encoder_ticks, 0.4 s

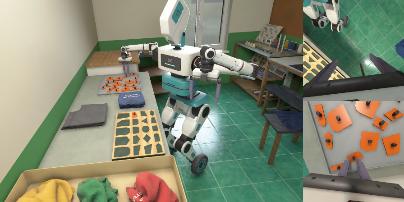R joints 90 128 -92 84 -89 88 -81, 74 -720 827, 0 1 -100, 60 -80 0, 27. L joints 161 84 -131 112 -72 115 -129, 320 430 1015, 0 0 -100, -35 94 0, 128. Torso joints 274. Base. Camera 1172 1007 1529, -56 -69 -46, -76 65 -4
3072,3507,996,3000,1031,3047,1124,27,3882,3002,559,3326,1231,3358,576,128,274,0,0,2048

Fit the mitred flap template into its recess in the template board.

3075,3505,981,2998,1029,3032,1124,27,3882,3002,559,3326,1231,3358,576,128,274,0,0,2048
